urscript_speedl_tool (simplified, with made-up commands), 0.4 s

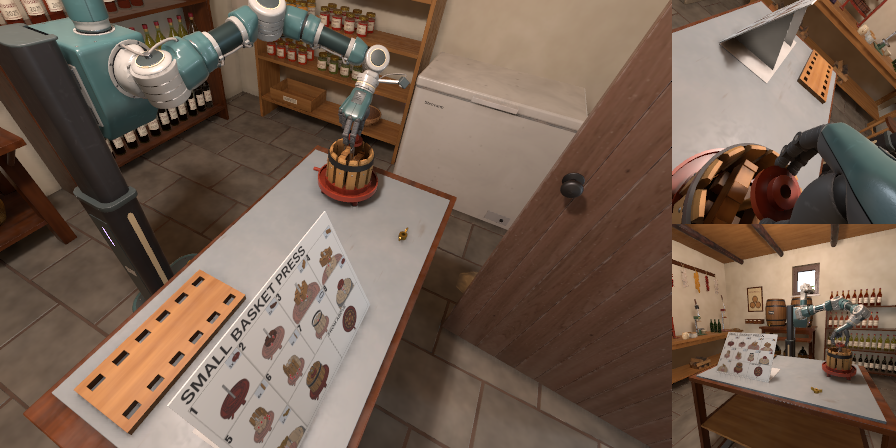R 101 528 876, -3 100 1, -46 0 -89, 50, tips 15 13 125, 24 78 125, 6 79 125, -10 43 56, -22 42 51. Base. Camera 1549, 6 72 69, 100 -8 0

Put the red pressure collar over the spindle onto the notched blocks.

speedl(in_tool([0.002, 0.000, 0.018, 0.00, 0.00, 0.00]), a=5)
rq_move(161)
set_thumb([0.000, 0.000, 0.000])
set_index([0.000, 0.000, 0.000])
set_middle([0.000, 0.000, 0.000])
set_ring([0.000, 0.000, 0.000])
set_little([0.000, 0.000, 0.000])
set_base([0.000, 0.000, 0.000])
